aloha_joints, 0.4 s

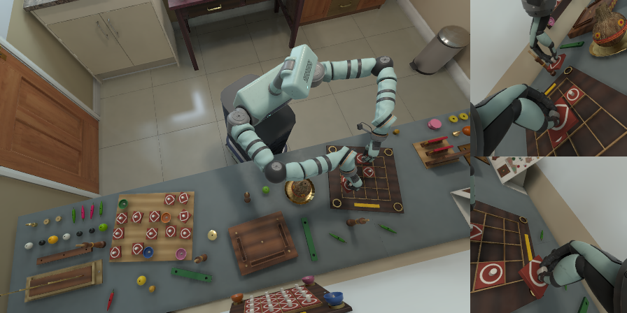R joints 118 36 -82 83 91 -88 103, 647 29 145, 4 2 -100, 100 3 4, 4, tips 12 32 105, 21 50 106, 6 47 105. L joints 101 80 -74 108 106 -59 33, 592 188 135, 2 -2 -100, -79 62 -3, 5, tips 13 -31 104, 20 -50 105, 6 -47 105. Torso joints 110. Base. Camera 570 -483 1182, -32 15 -94, 58 81 -7
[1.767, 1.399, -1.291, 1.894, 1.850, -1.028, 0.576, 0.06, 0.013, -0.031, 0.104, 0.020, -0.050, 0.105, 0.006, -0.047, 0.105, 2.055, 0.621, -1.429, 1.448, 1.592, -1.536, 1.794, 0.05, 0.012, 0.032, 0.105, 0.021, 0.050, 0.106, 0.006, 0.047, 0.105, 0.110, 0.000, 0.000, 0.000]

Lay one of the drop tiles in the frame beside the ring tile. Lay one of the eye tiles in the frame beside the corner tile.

[1.635, 1.445, -1.294, 1.929, 1.763, -0.894, 0.486, 0.00, 0.014, -0.038, 0.102, 0.019, -0.044, 0.103, 0.006, -0.045, 0.104, 2.053, 0.436, -1.512, 1.231, 1.592, -1.633, 2.086, 0.00, 0.015, 0.041, 0.102, 0.019, 0.041, 0.103, 0.006, 0.047, 0.105, 0.110, 0.000, 0.000, 0.000]
